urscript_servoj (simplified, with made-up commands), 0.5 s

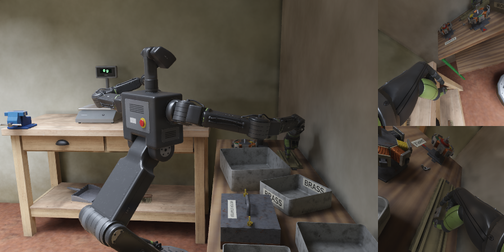R joints 71 59 -72 63 107 -59 -44, 575 -408 42, -1 2 -100, 78 63 0, 26, tips 15 18 124, 15 75 125, 6 43 75, -10 40 66, -21 39 60. L joints 106 95 -80 133 101 -73 10, 335 309 222, 1 0 -100, -87 50 -1, 0, tips 15 -36 124, 16 -58 125, 6 -43 75, -10 -40 66, -21 -39 59. Torso joints 372. Base. Camera -909 -1302 562, 65 73 -21, 74 -67 -2
right: servoj([1.2417, 1.0324, -1.2653, 1.0978, 1.8623, -1.0229, -0.7705])
right: rq_move(186)
right: set_thumb([0.015, 0.018, 0.124])
right: set_index([0.015, 0.075, 0.125])
right: set_middle([0.006, 0.043, 0.075])
right: set_ring([-0.010, 0.040, 0.066])
right: set_little([-0.021, 0.039, 0.060])
left: servoj([1.8582, 1.6664, -1.3977, 2.3156, 1.7604, -1.2780, 0.1778])
left: rq_move(255)
left: set_thumb([0.015, -0.036, 0.124])
left: set_index([0.016, -0.058, 0.125])
left: set_middle([0.006, -0.043, 0.075])
left: set_ring([-0.010, -0.040, 0.066])
left: set_little([-0.021, -0.039, 0.059])
set_torso([0.372])
set_base([0.000, 0.000, 0.0000])

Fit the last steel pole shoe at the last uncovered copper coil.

right: servoj([1.2408, 1.0341, -1.2657, 1.1008, 1.8613, -1.0216, -0.7691])
right: rq_move(220)
right: set_thumb([0.015, 0.028, 0.124])
right: set_index([0.015, 0.068, 0.125])
right: set_ring([-0.010, 0.040, 0.067])
left: set_index([0.016, -0.058, 0.126])
left: set_middle([0.006, -0.044, 0.074])
set_base([0.000, 0.000, 0.0001])
